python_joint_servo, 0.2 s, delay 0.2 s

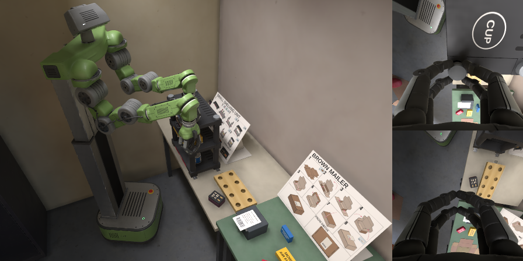R joints 15 19 91 5 66 -155 10, 558 -325 1159, 0 0 -100, 76 65 0, 0, tips 18 -8 146, 18 5 146, -18 6 146, -18 -7 146. L joints -32 29 71 17 112 157 -7, 532 -87 1151, 0 0 -100, 88 48 0, 16, tips 19 15 146, 18 -16 146, -18 -17 145, -18 16 146. Torso joints 798. Base. Camera 694 -1267 2022, -9 78 -62, 100 9 -3
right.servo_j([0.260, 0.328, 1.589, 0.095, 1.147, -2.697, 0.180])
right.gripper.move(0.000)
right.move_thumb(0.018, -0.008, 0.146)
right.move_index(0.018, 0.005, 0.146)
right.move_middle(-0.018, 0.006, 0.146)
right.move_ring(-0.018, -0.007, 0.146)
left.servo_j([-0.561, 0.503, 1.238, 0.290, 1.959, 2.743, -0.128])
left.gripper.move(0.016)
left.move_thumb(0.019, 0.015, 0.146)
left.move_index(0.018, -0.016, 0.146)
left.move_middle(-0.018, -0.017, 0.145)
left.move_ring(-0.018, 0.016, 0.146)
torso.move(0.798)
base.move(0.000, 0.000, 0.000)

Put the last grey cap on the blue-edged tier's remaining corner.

right.move_thumb(0.018, -0.006, 0.145)
right.move_index(0.018, 0.001, 0.145)
right.move_middle(-0.018, 0.003, 0.144)
right.move_ring(-0.018, -0.004, 0.144)
left.servo_j([-0.558, 0.496, 1.250, 0.287, 1.956, 2.746, -0.133])
left.gripper.move(0.001)
left.move_thumb(0.018, 0.009, 0.143)
left.move_index(0.020, -0.003, 0.141)
left.move_middle(-0.016, -0.007, 0.142)
left.move_ring(-0.016, 0.003, 0.141)
